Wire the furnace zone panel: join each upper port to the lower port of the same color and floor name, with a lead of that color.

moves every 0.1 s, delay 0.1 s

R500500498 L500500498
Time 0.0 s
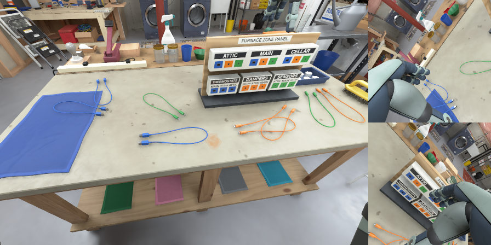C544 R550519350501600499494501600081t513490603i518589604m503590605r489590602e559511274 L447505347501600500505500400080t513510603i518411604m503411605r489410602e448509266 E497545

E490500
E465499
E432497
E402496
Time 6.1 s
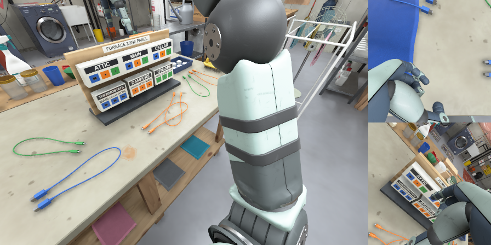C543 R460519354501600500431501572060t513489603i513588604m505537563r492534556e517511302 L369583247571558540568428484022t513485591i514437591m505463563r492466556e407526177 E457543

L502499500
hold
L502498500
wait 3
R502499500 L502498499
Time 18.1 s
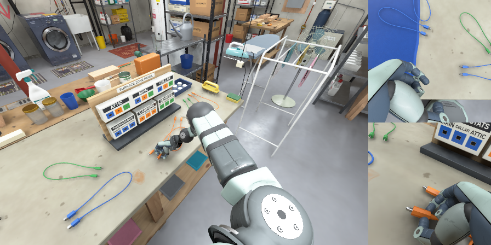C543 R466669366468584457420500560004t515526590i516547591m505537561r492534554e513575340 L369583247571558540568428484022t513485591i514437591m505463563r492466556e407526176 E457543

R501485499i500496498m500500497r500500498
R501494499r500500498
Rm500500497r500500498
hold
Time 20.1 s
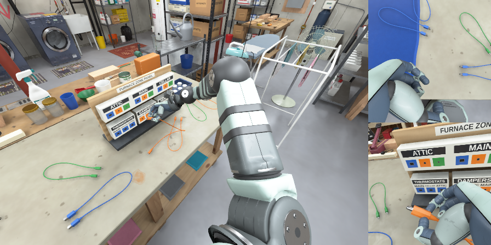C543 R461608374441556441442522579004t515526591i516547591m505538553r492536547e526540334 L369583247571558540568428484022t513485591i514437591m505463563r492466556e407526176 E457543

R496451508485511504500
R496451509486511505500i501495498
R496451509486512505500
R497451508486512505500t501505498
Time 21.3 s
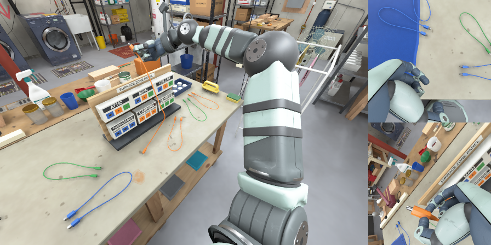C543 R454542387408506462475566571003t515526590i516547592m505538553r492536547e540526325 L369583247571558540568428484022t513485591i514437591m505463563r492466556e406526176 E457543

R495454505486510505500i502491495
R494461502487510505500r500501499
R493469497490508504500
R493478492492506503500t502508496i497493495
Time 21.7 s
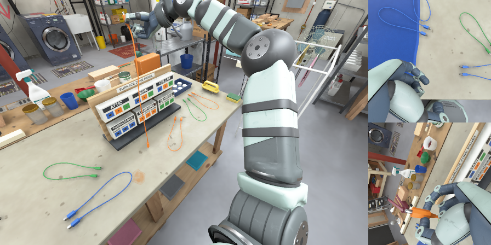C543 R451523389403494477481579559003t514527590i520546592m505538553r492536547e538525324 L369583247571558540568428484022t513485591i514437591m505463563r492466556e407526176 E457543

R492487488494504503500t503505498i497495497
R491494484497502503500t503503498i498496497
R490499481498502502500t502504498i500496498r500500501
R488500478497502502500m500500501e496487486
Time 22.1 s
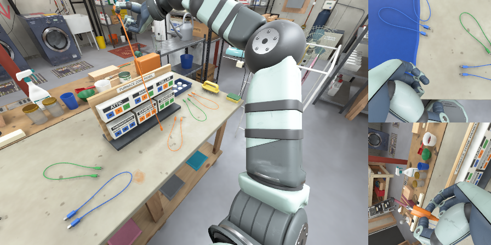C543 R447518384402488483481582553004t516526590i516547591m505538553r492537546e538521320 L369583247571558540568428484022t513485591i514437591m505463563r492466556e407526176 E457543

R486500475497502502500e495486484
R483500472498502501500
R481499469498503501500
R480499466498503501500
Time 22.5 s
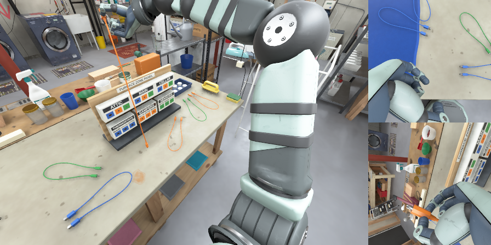C543 R439519373402485487481584551004t516526590i516547592m505538553r492537547e538515312 L369583247571558540568428484022t513485591i514437591m505463563r492466556e407526176 E457543

R479499464499503500500
R478499462499504500500
R477499461500504499500
R478499462501504499500
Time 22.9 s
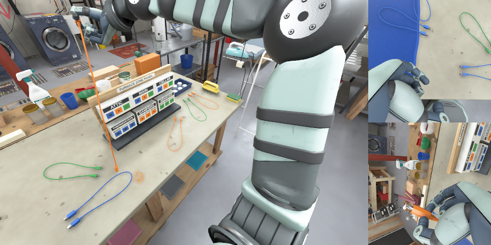C543 R429519358401485493483585550004t516526590i516547592m505538553r492537547e535508301 L369583247571558540568428484022t513485591i514437591m505463563r492466556e407526176 E457543

R479499466501504499500e493495485
R482499469501503498500e498498496
R485499473501503498500e496499497
R487498476502503498500e492498494
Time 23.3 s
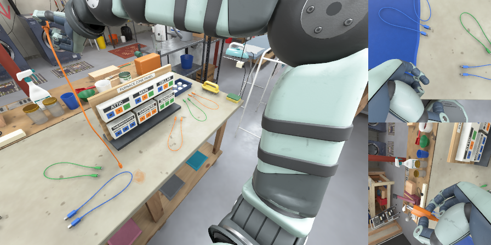C543 R420519343401487498488584553004t516526590i516547592m505538553r492537547e533505294 L369583247571558540568428484022t513485591i514437591m505463563r492466556e407526177 E457543

R488499478502503497500e490499493
R490499480503502498500e490499493
R492499483503502498500e490499493
R494498487502502498500e491499494
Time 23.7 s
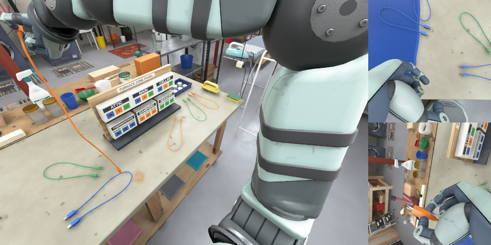C543 R414519334400491501493582556004t516526590i516547592m505538553r492537547e530504291 L369583247571558540568428484022t513485591i514437591m505463563r492466556e407526177 E457543

R496499491502501499500
R497500493
R499499496501501500500
hold
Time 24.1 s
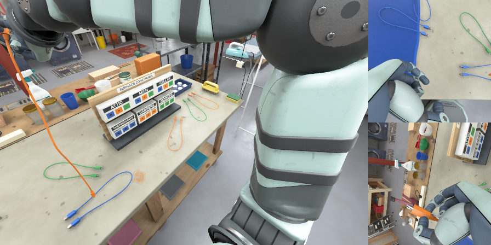C543 R412519330400492503495581558004t516526590i516547592m505538553r492537547e527504288 L369583247571558540568428484022t513485591i514437591m505463563r492466556e407526177 E457543

R502499499
hold
hold
Rt499504499r500499500
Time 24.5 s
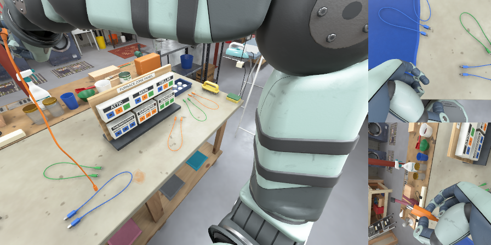C543 R412519330400492503496581559004t516526590i516547592m505538553r492537547e527504287 L369583247571558540568428484022t513485591i514437591m505463563r492466556e407526177 E457543

hold
R503499500
R504499500
hold
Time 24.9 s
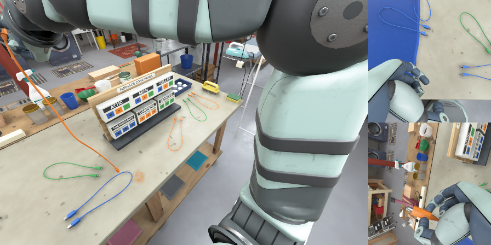C543 R412519330400492503496581559004t514526591i516547592m505538553r492536547e527504287 L369583247571558540568428484022t513485591i514437591m505463563r492466556e407526177 E457543

hold
R502500500
hold
hold
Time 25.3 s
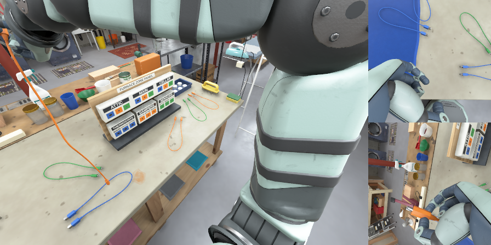C543 R412519330400492503496581559004t514526591i516547592m505538553r492536547e527504287 L369583247571558540568428484022t513485591i514437591m505463563r492466556e407526177 E457543

hold
hold
hold
hold
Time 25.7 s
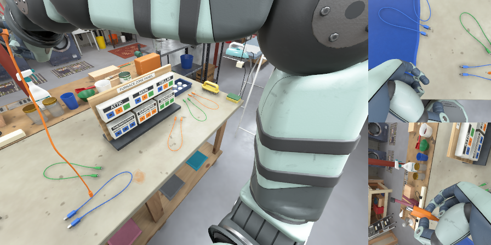C543 R412519330400492503496581559004t514526591i516547592m505538553r492536547e527504287 L369583247571558540568428484022t513485591i514437591m505463563r492466556e407526177 E457543

hold
hold
hold
hold
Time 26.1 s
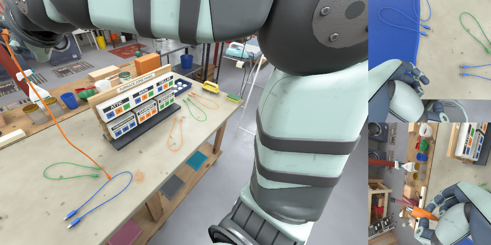C543 R412519330400492503496581559004t514526591i516547592m505538553r492536547e527504287 L369583247571558540568428484022t513485591i514437591m505463563r492466556e407526177 E457543

hold
Rt502504498
hold
hold
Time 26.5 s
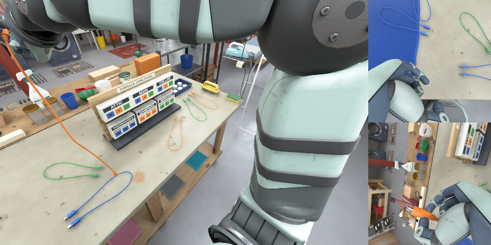C543 R412519330400492503496581559004t515526590i516547592m505538553r492536547e527504287 L369583247571558540568428484022t513485591i514437591m505463563r492466556e407526177 E457543

hold
hold
hold
hold
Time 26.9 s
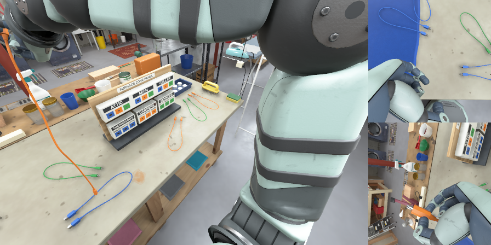C543 R412519330400492503496581559004t516526590i516547592m505538553r492536547e527504287 L369583247571558540568428484022t513485591i514437591m505463563r492466556e407526177 E457543

hold
hold
hold
hold
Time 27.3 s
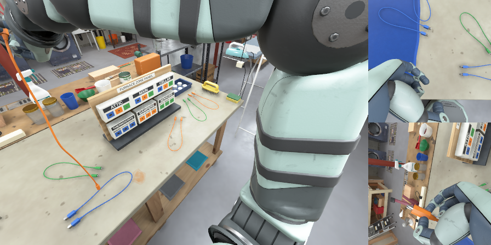C543 R412519330400492503496581559004t516526590i516547592m505538553r492536547e527504287 L369583247571558540568428484022t513485591i514437591m505463563r492466556e407526177 E457543

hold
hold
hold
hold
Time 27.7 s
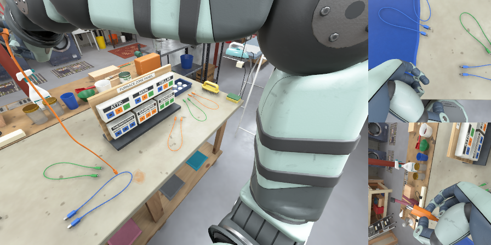C543 R412519330400492503496581559004t516526590i516547592m505538553r492536547e527504287 L369583247571558540568428484022t513485591i514437591m505463563r492466556e407526177 E457543

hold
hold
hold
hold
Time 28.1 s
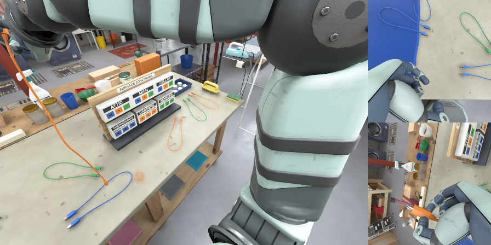C543 R412519330400492503496581559004t516526590i516547592m505538553r492536547e527504287 L369583247571558540568428484022t513485591i514437591m505463563r492466556e407526177 E457543

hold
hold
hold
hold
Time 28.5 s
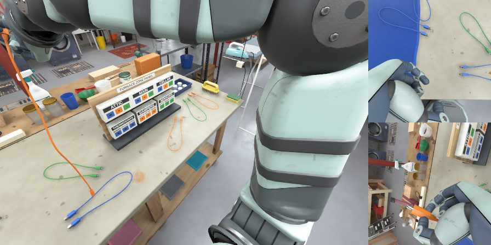C543 R412519330400492503496581559004t516526590i516547592m505538553r492536547e527504287 L369583247571558540568428484022t513485591i514437591m505463563r492466556e407526177 E457543

Rt499504499i500495497
hold
hold
hold
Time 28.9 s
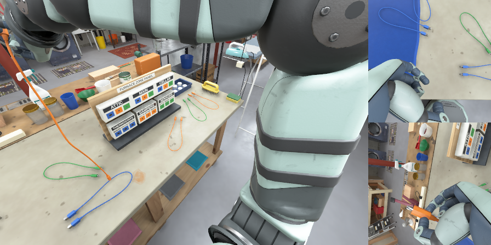C543 R412519330400492503496581559004t515526591i515547591m505538553r492536547e527504287 L369583247571558540568428484022t513485591i514437591m505463563r492466556e407526177 E457543

hold
hold
hold
hold
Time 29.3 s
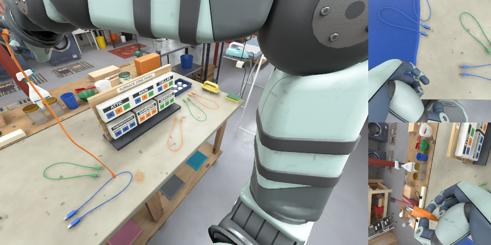C543 R412519330400492503496581559004t514526591i515547591m505538553r492536547e527504287 L369583247571558540568428484022t513485591i514437591m505463563r492466556e407526177 E457543

hold
hold
hold
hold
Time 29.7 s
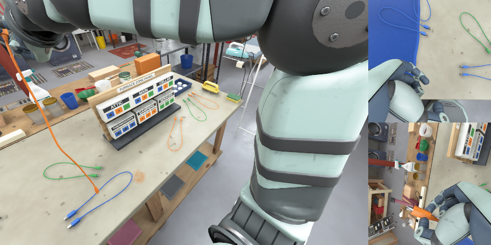C543 R412519330400492503496581559004t514526591i515547591m505538553r492536547e527504287 L369583247571558540568428484022t513485591i514437591m505463563r492466556e407526177 E457543

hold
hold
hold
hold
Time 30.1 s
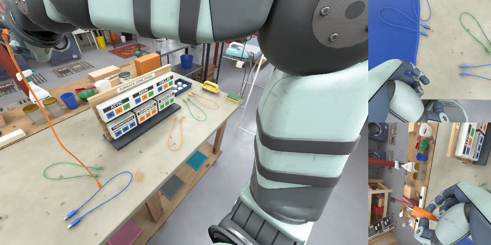C543 R412519330400492503496581559004t514526591i515547591m505538553r492536547e527504287 L369583247571558540568428484022t513485591i514437591m505463563r492466556e407526177 E457543

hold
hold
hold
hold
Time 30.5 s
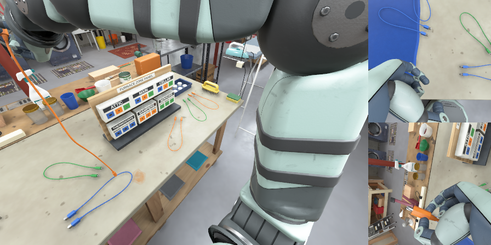C543 R412519330400492503496581559004t514526591i515547591m505538553r492536547e527504287 L369583247571558540568428484022t513485591i514437591m505463563r492466556e407526177 E457543

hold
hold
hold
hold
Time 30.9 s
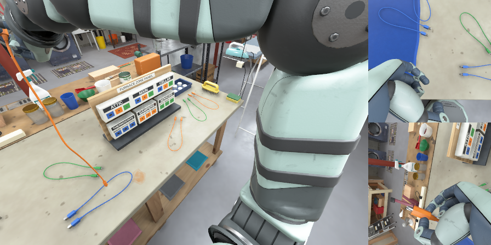C543 R412519330400492503496581559004t514526591i515547591m505538553r492536547e527504287 L369583247571558540568428484022t513485591i514437591m505463563r492466556e407526177 E457543

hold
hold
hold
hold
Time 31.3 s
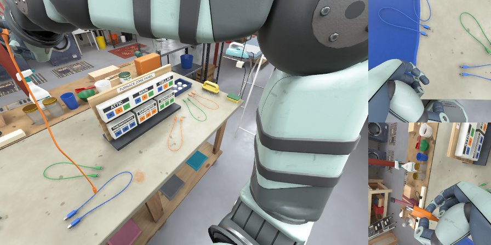C543 R412519330400492503496581559004t514526591i515547591m505538553r492536547e527504287 L369583247571558540568428484022t513485591i514437591m505463563r492466556e407526177 E457543

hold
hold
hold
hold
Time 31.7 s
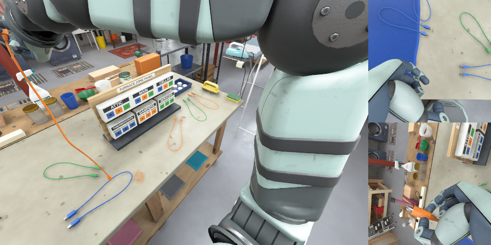C543 R412519330400492503496581559004t514526591i515547591m505538553r492536547e527504287 L369583247571558540568428484022t513485591i514437591m505463563r492466556e407526177 E457543

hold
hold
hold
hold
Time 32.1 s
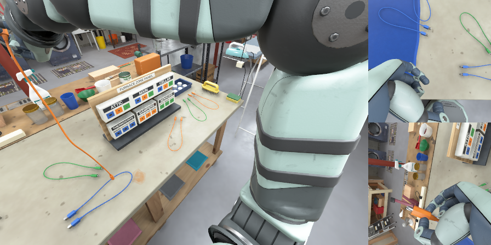C543 R412519330400492503496581559004t514526591i515547591m505538553r492536547e527504287 L369583247571558540568428484022t513485591i514437591m505463563r492466556e407526177 E457543

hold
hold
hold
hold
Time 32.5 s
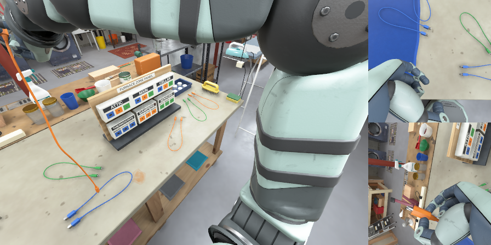C543 R412519330400492503496581559004t514526591i515547591m505538553r492536547e527504287 L369583247571558540568428484022t513485591i514437591m505463563r492466556e407526177 E457543

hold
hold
B500497502
B500489507
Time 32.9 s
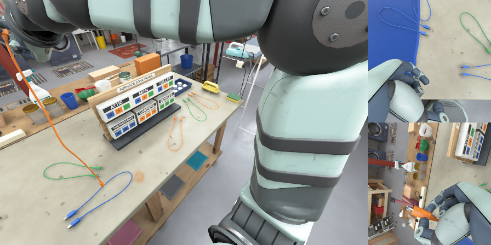C543 R412519330400492503496581559004t514526591i515547591m505538553r492536547e527504287 L369583247571558540568428484022t513485591i514437591m505463563r492466556e407526177 E457543

B501479514
B502469521
R507499505 B502460526
B503453530
